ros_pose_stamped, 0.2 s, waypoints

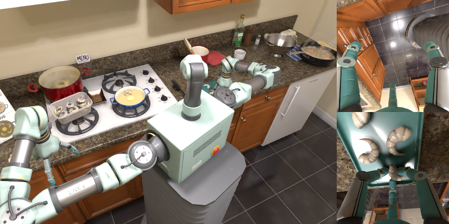R 291 -618 930, -1 0 -100, -80 -60 1, 22, tips 0 -19 146, 16 9 147, -17 9 146. L 297 430 1159, 0 0 -100, 0 -100 0, 142, tips 0 82 147, 71 -41 147, -71 -41 147. Base. Camera -360 464 1930, 53 -49 -69, -67 -74 2
right_pose: {position: {x: 0.2914, y: -0.6180, z: 0.9299}, orientation: {x: 0.895, y: -0.446, z: -0.002, w: 0.002}}
right_gripper: {position: 0.0221}
right_thumb: {thumb_x: 0.0000, thumb_y: -0.0191, thumb_z: 0.1464}
right_index: {index_x: 0.0162, index_y: 0.0093, index_z: 0.1466}
right_middle: {middle_x: -0.0170, middle_y: 0.0093, middle_z: 0.1460}
left_pose: {position: {x: 0.2973, y: 0.4300, z: 1.1586}, orientation: {x: 1.000, y: 0.000, z: -0.001, w: 0.000}}
left_gripper: {position: 0.1421}
left_thumb: {thumb_x: 0.0000, thumb_y: 0.0820, thumb_z: 0.1466}
left_index: {index_x: 0.0711, index_y: -0.0410, index_z: 0.1465}
left_middle: {middle_x: -0.0711, middle_y: -0.0410, middle_z: 0.1465}
base: {forward: 0.0000, left: 0.0000, turn_left: 0.000}

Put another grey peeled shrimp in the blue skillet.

right_pose: {position: {x: 0.2944, y: -0.6126, z: 0.9829}, orientation: {x: 0.895, y: -0.446, z: -0.002, w: 0.002}}
right_gripper: {position: 0.0071}
right_thumb: {thumb_x: 0.0000, thumb_y: -0.0159, thumb_z: 0.1451}
right_index: {index_x: 0.0118, index_y: 0.0068, index_z: 0.1446}
right_middle: {middle_x: -0.0127, middle_y: 0.0071, middle_z: 0.1440}
left_pose: {position: {x: 0.2972, y: 0.4306, z: 1.1584}, orientation: {x: 1.000, y: 0.000, z: 0.000, w: 0.000}}
base: {forward: 0.0000, left: 0.0001, turn_left: 0.000}
